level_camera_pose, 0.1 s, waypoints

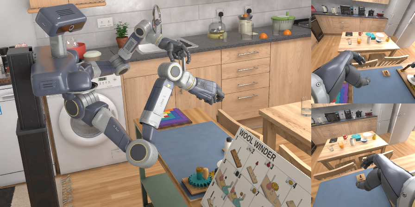R 173 502 1372, 18 76 63, 96 0 -27, 50, tips 15 14 125, 24 79 125, 6 79 126, -10 40 66, -21 39 60. L 87 424 1657, 28 76 -59, -91 0 -42, 50, tips 15 -15 124, 24 -79 125, 6 -80 125, -10 -40 66, -22 -39 59. Base. Camera 782, -3 35 94, 100 7 0
R543625593518576563596500473050t500500500i500500500m500500500r500500500l500500500 L522606664528576441409500458050t500500500i500500500m500500500r500500500l500500500 B500500500

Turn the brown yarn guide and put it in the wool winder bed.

done
